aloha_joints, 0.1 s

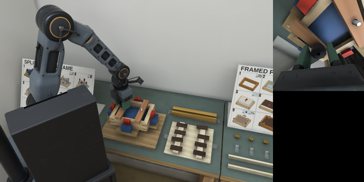R joints 86 14 133 0 33 -5, 79 -325 139, 0 0 -100, -99 -15 0, 43. Torso joints 572. Base. Camera -705 49 882, 68 -40 -61, -53 -85 -4
[1.509, 0.251, 2.319, -0.008, 0.572, -0.079, 0.45, 0.572, 0.000, 0.000, 0.000]

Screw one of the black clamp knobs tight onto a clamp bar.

[1.510, 0.251, 2.319, -0.007, 0.570, -0.565, 0.45, 0.572, 0.000, 0.000, 0.000]
